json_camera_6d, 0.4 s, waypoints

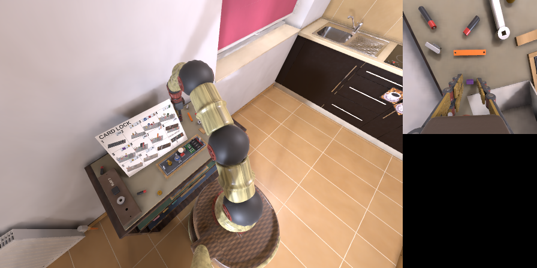R -155 -121 1084, -1 54 84, 41 77 -49, 36. Base. Camera 901, 0 -54 -84
{"arm": {"position": [-0.155, -0.121, 1.084], "rotation": [0.911, -0.344, 0.229, 0.413, 0.769, -0.488], "gripper": 0.036}, "base": [0.000, 0.000, 0.000]}

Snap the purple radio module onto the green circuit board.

{"arm": {"position": [-0.155, -0.115, 1.092], "rotation": [0.911, -0.346, 0.225, 0.413, 0.772, -0.483], "gripper": 0.036}, "base": [0.000, 0.000, 0.000]}
